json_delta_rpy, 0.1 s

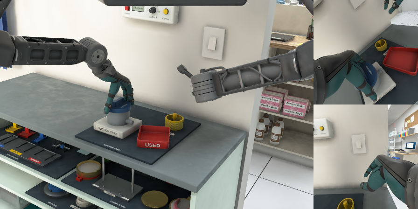R 217 -221 1034, 74 0 -67, 34 -86 37, 10, tips 15 29 125, 15 65 126, 6 43 74, -10 40 66. L 326 15 959, 0 2 -100, -51 86 1, 96, tips 15 11 124, 21 -104 125, 4 -104 125, -13 -105 122. Base. Camera -750 298 1422, 86 -33 -38, -34 -94 4

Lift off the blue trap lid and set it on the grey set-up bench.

{"left": {"position": {"x": 0.4, "y": 1.5, "z": 0.4}, "rotation": {"roll": 0.0, "pitch": 0.1, "yaw": -9.2}}}
